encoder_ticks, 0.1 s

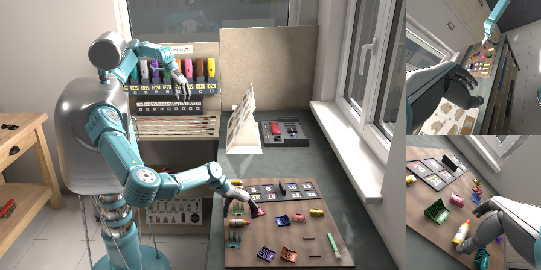R joints 52 67 -68 106 34 -56 66, 500 -373 61, -1 0 -100, 97 -23 0, 87, tips 15 -4 124, 21 98 126, 4 98 126. L joints 140 63 -112 132 108 -54 13, 372 160 353, 0 0 -100, -58 82 0, 30, tips 15 -24 125, 21 -69 125, 4 -69 125. Torso joints 328. Base. Camera 219 -1330 878, 15 89 -44, 98 -19 -5
2636,2808,1277,3250,2437,1407,2796,87,15,-4,124,21,98,126,4,98,126,3643,2761,773,3547,3276,1431,2199,30,15,-24,125,21,-69,125,4,-69,125,328,0,0,2048

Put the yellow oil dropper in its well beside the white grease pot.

2617,2793,1272,3226,2414,1428,2806,87,15,-4,124,21,97,125,4,98,126,3643,2760,773,3547,3276,1431,2199,30,15,-24,125,21,-69,125,4,-69,125,328,0,0,2048
